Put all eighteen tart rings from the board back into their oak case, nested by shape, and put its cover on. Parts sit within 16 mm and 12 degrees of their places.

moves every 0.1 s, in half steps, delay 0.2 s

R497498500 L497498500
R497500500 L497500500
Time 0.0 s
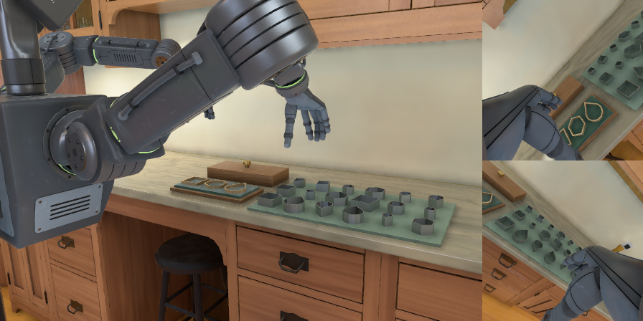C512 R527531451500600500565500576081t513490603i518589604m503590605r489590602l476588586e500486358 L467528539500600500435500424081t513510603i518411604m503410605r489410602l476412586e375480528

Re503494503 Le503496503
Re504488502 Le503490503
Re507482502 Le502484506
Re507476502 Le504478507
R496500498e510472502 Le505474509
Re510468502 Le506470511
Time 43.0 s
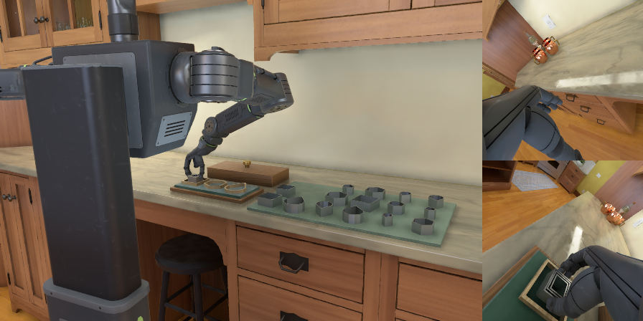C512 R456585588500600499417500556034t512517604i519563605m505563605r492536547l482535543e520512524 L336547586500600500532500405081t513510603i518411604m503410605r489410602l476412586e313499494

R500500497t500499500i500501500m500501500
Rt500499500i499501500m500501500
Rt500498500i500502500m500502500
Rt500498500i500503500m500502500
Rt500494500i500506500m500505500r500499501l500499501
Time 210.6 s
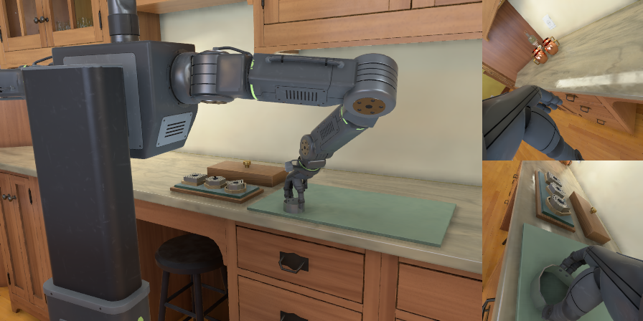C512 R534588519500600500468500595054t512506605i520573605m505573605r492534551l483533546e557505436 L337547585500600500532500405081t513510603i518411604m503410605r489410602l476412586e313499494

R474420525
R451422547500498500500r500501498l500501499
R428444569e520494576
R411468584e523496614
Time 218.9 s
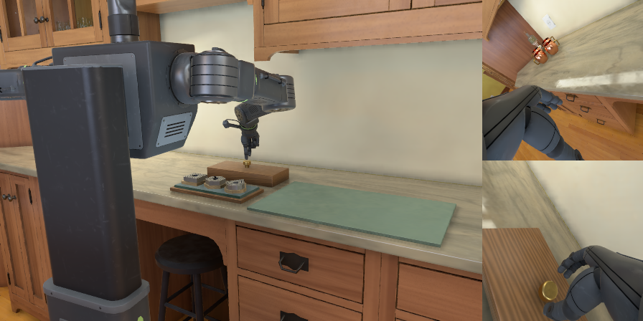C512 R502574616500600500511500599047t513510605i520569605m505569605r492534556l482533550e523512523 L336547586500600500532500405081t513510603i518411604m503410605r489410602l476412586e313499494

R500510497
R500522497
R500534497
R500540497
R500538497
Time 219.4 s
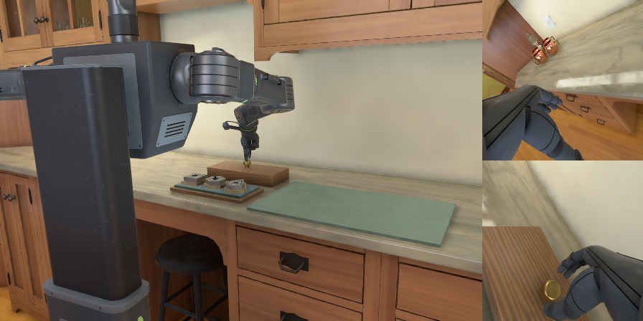C512 R502576616500600500511500599046t513510605i520569605m505569605r492534556l482533550e522513523 L336547586500600500532500405081t513510603i518411604m503410605r489410602l476412586e313499494

R500532497t500502500i500497500m500497500
R500520497t500505500i500495500m500495500
R501512496i500495500m500495500
Rt500504500i500495500m500495500
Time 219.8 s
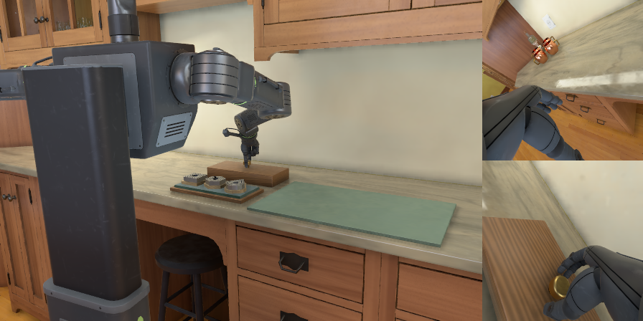C512 R502581617500600500511500599046t513510605i520568605m505568605r492534556l482533550e520517523 L336547586500600500532500405081t513510603i518411604m503410605r489410602l476412586e313499494

Rt500504500i500496500m500496500
Rt500504499i500498500m500499500l500500499
Rt500509498i500496499m500497499r500500498l500500498
Rt501514497i499494499m500494498l501500498
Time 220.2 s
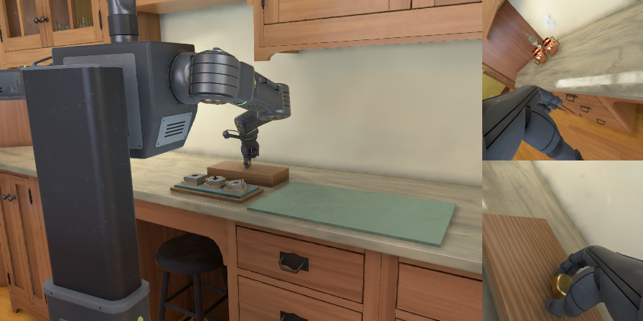C512 R502583616500600500511500599034t513515605i520561605m505562605r492534556l482533550e519518523 L336547586500600500532500405081t513510603i518411604m503410605r489410602l476412586e313499494

Rr500500497l501500498
Ri500496499m500495499l501501498
Rt500507499i500496500m500497500r500500498
Rr500500498l500500498
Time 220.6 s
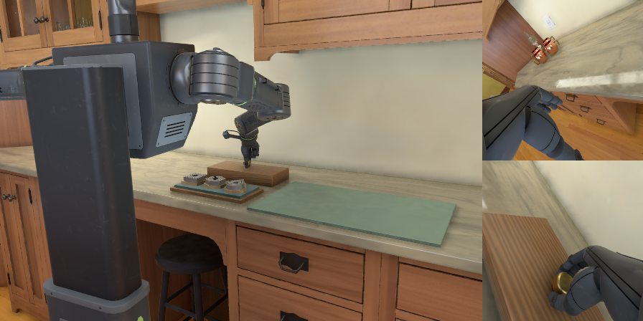C512 R502583616500600500511500599020t513524603i519557605m505556604r492534553l483533548e519518523 L336547586500600500532500405081t513510603i518411604m503410605r489410602l476412586e313499494

Rt500508499i500495500m500497500r500500498l500500498
Rt500509498i500494499m500496500r500500498
Rm500496499r500500498l500500498
Rt500511497i499493498m500496499r500500498
Rr500500498l500501498
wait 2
R501476496t501511497r499501499l500501499e506482503
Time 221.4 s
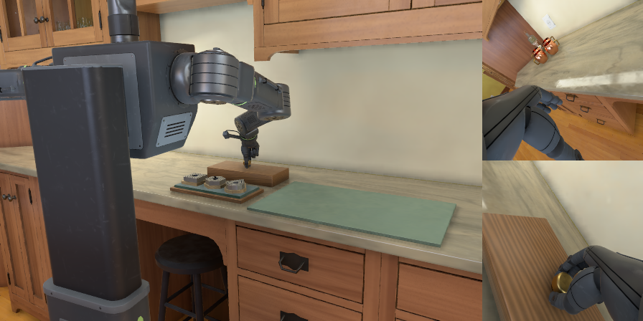C512 R502583616500600500511500599017t513525604i520555605m505554604r492534549l482534544e519518523 L336547586500600500532500405081t513510603i518411604m503410605r489410602l476412586e313499494

R501452496e514468499
R498424493e524454495
R492410485e529450492
R477418460r500501499e540452486
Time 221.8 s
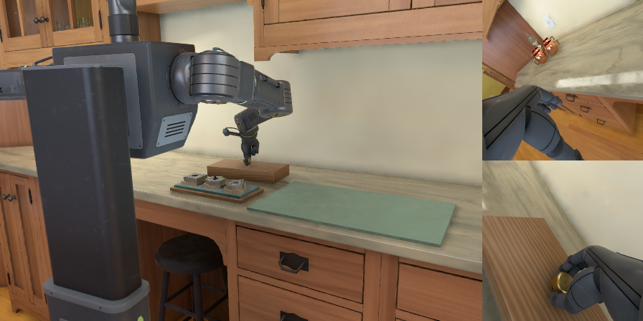C512 R502581616500600500511500599017t513525604i520555605m505554605r491535548l482535543e520516523 L336547586500600500532500405081t513510603i518411604m503410605r489410602l476412586e313499494

R462436435e550460473
R446460412e551468468
R437478398e545478468
R432490391e540490469
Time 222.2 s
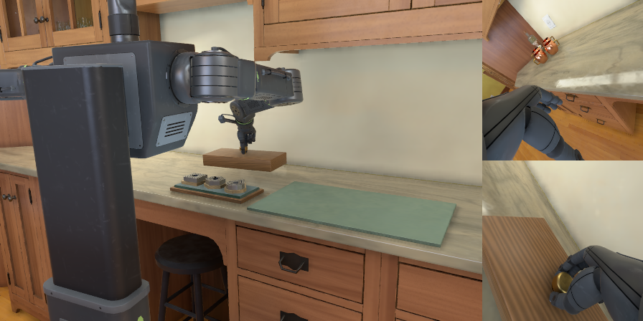C512 R498568610500600500511500599017t512525604i520555605m505554605r491536547l482535542e527508521 L336547586500600500532500405081t513510603i518411604m503410605r489410602l476412586e313499493

R431496390t503510498m500496499r500501500e533492473
R430498387
R431500390
R437502398
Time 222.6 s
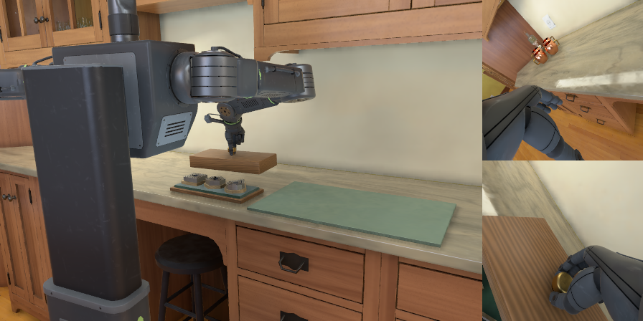C512 R487566594500600501511499599017t513525604i520555605m506554605r491536547l482535542e534505515 L336547586501600500532500405081t513510603i518411604m503410605r489410602l476412586e313499494

R447506413
R461514436
R473518456t501511497e494510503
R485516475
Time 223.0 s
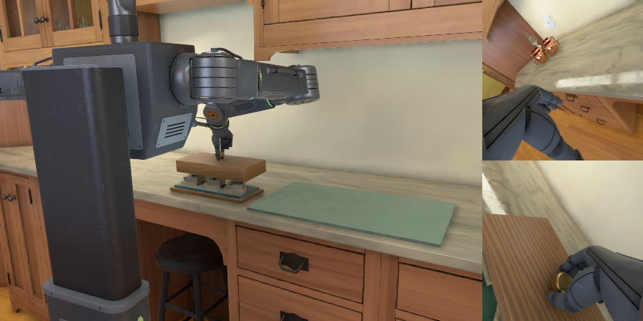C512 R477567578500600501511499599017t514524604i520555605m506553605r492536547l482535542e537506513 L336547586501600500532500405081t513510603i518411604m503410605r489410602l476412586e313500494

R494508486
hold
hold
hold
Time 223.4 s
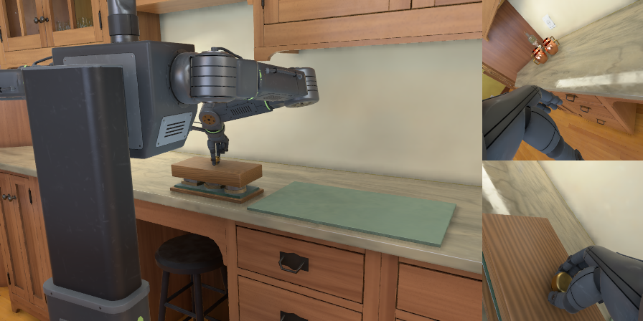C512 R474569575500600500511500599017t514525604i520555605m506553605r492536547l482535542e536508513 L336547586500600500532500405081t513510603i518411604m503410605r489410602l476412586e313499494

R499508499497498503500
R499518499496496504500
R497528500496496504500
R500530500
R500530497499498504500
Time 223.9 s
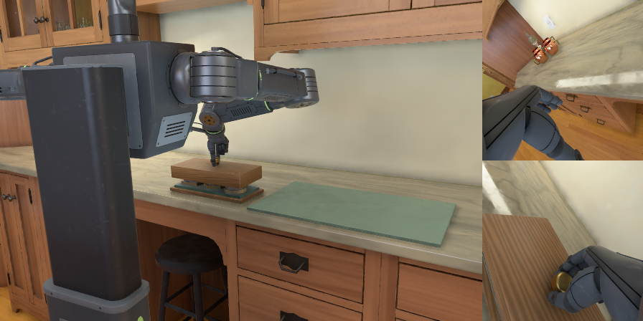C512 R474571575499600499510502599017t514525604i520555605m506553605r492536547l482535542e536509513 L336547586500600500532500405081t513510603i518411604m503410605r489410602l476412586e313499494

R500526497
R501520496
R500516497
R500512497
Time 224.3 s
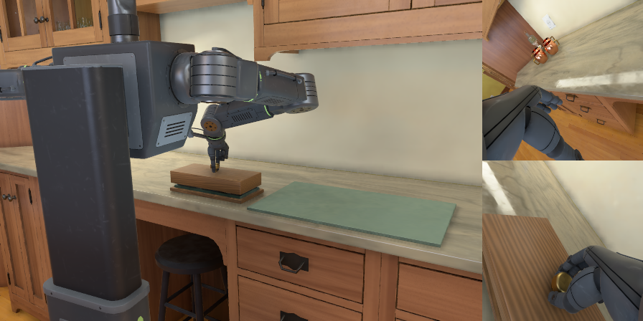C512 R474576575497600497509503600017t514525604i520555605m506553605r492536547l482535542e536512513 L336547586500600500532500405081t513510603i518411604m503410605r489410602l476412586e313499494

R501510499
R503508497
R501506496
hold
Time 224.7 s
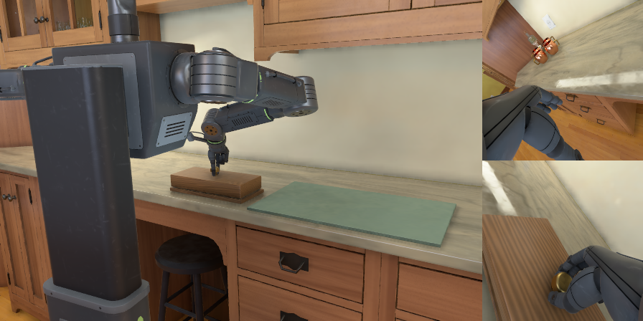C512 R474579575497600497509503600017t514525604i520555605m506553605r492536547l482535542e535514513 L336547586500600500532500405081t513510603i518411604m503410605r489410602l476412586e313499494

Rt500512496i499494499
hold
hold
R501498499
hold
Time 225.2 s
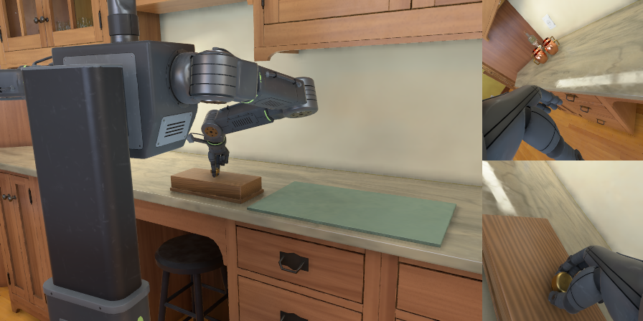C512 R474580575497600497509503600017t514525604i520555605m506553605r492536547l482535542e535514513 L336547586500600500532500405081t513510603i518411604m503410605r489410602l476412586e313499494

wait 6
Rt500508498i500496499m500498499
R500502497t500502500i500499500m500499500
Rt500499500i500501500m500501500
Rt500499500i500502500m500502500
R501504496t500498500i500503500m500503500
Ri500504500m500503500
Rt500494500i500508501m500509501r500500501l500500501
Rt500489500i500515501m500516501r500498503l500498504
Rt499489500i500516501m500517501r500498506l500499503
Rt499493500i500515500m500515500r500499503l501499505
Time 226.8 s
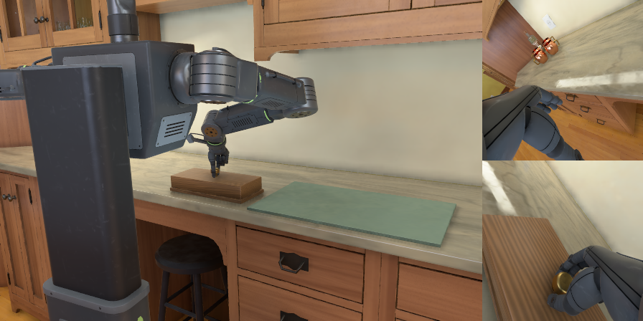C512 R474580575497600498509503600026t514520604i519558605m505557604r492536547l482535543e535515513 L336547585500600500532500405081t513510603i518411604m503410605r489410602l476412586e313499494

Ri501511499m500511500r500500502
R501504499r500500502l501499503
Rm500504501l500499502
R501500499i500496501
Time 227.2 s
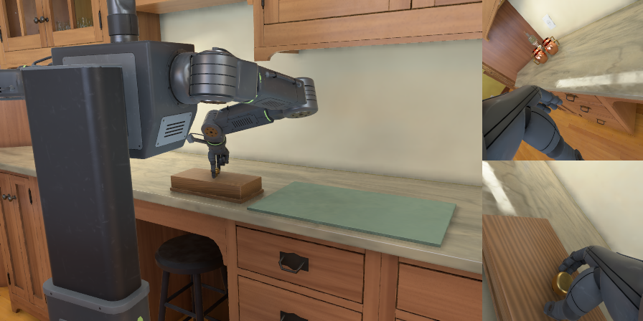C512 R474580575497600498509502600049t513511604i520574605m505572604r492535552l482533548e535515513 L336547585500600500532500405081t513510603i518411604m503410605r489410602l476412586e312499494

R501496499i500492501m500502502r500500502l500500501
R501478499500500497500
R501456496i500495500m500500502
R505424488503500497500m500497500r500499501
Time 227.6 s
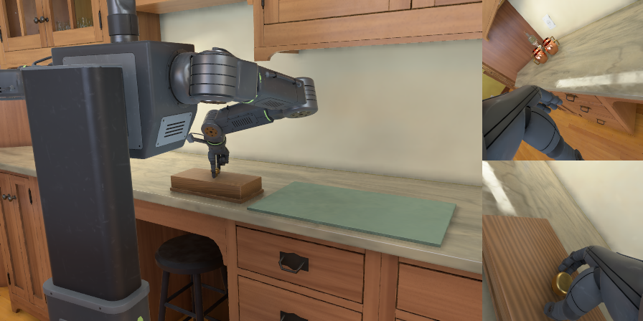C512 R474579575497600498509503600049t512511604i520571605m505573605r492534554l482533550e535515513 L336547586500600500532500405081t513510603i518411604m503410605r489410602l476412586e312499494

R510402477504500496500m500495500e524440489
R521398454m500495499e533434476
R533408429503500497500e544418461
R545428410e553408443
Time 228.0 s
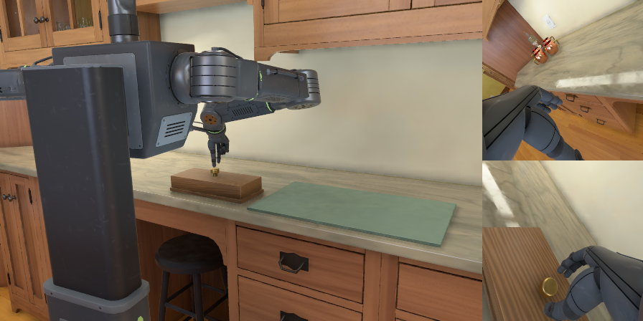C512 R474570574499600499509501600046t512511604i520568605m505571606r492534555l482533550e537509512 L336547586500600500532500405081t513510603i518411604m503410605r489410602l476412586e313499494

R553446399e555414428
R551460400
R545470410
R533480429
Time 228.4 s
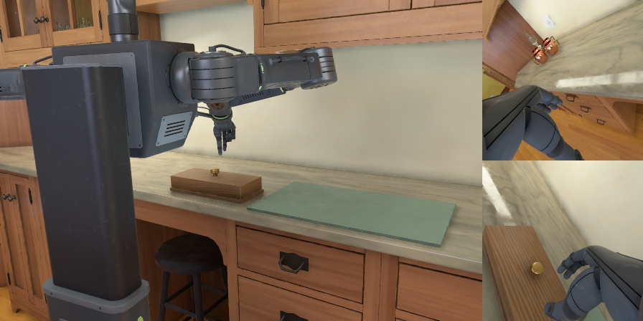C512 R481556560500600501509499600044t512511604i520568605m505568605r492533556l482533550e545496504 L336547586501600500532500405081t513510603i518411604m503410605r489410602l476412586e313499494

R523486448
hold
hold
hold
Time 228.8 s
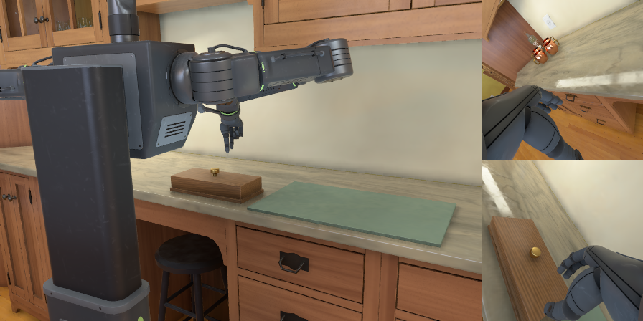C512 R487553549500600501509499600044t512511604i520568605m505568605r492533556l482533550e551492493 L337547586500600500532500405081t513510603i518411604m503410605r489410602l476412586e313499494

R501500496
hold
hold
hold
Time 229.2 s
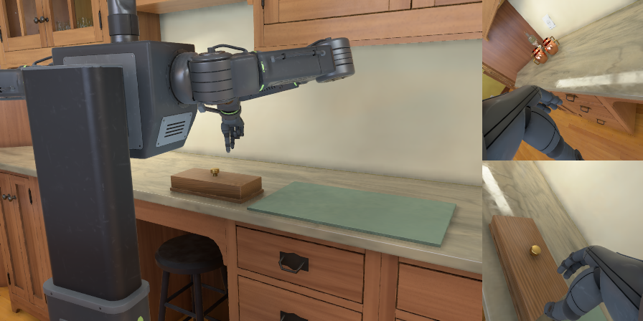C512 R487552548500600500509500600044t512511604i520568605m505568605r492533556l482533550e552492492 L336547586500600500532500405081t513510603i518411604m503410605r489410602l476412586e312499494

hold
hold
hold
hold
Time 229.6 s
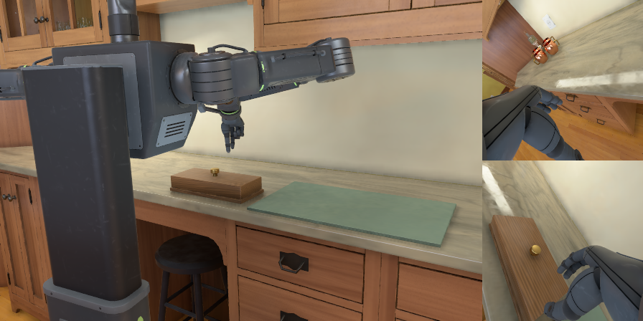C512 R487553548500600500509500600044t512511604i520568605m505568605r492533556l482533550e552492492 L336547586500600500532500405081t513510603i518411604m503410605r489410602l476412586e313499494

done
